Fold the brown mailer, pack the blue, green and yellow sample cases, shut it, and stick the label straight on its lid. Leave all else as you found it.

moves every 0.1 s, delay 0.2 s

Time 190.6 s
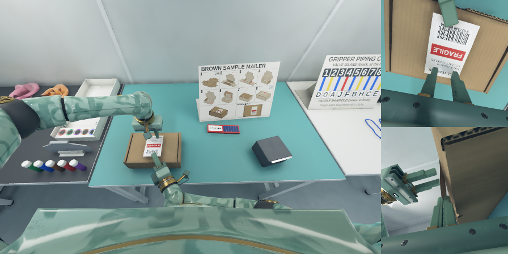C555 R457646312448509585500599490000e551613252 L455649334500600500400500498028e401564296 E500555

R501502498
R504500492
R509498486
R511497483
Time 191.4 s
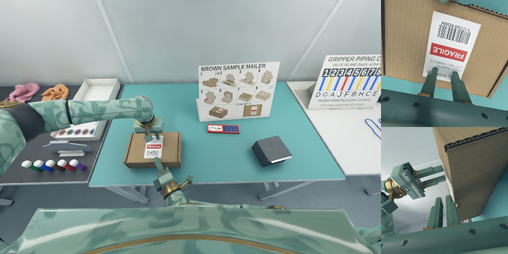C555 R464643305448510585500599489018e561614247 L456649334500600501400500499028e400564296 E500555

R549476499501500500511e552490500 L501499472
R548476499e550487501 L500508480
R544477500 L500512493
R529485501 L500509499
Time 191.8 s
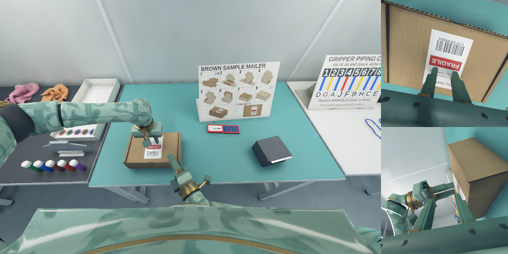C555 R484633304448510585501599489040e583610246 L456648325500600501400500499028e396564293 E500555

L500504499
L500497495499500500500
L500491488
L500491479
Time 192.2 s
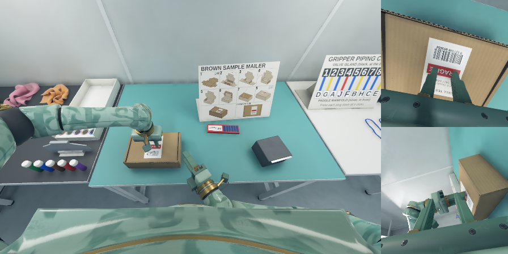C555 R492630304448509585501599489040e590608246 L455650325500600501400500498028e396564293 E500555

L501498473e491497495
L500508481
L500513493
L500510499
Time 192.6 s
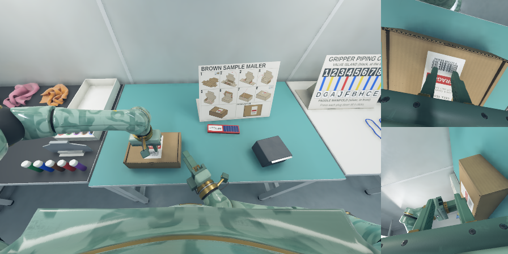C555 R492629304448509585500599490040e590608246 L456648316500600501400500498028e393563292 E500555

L500505500
hold
R500500501
hold
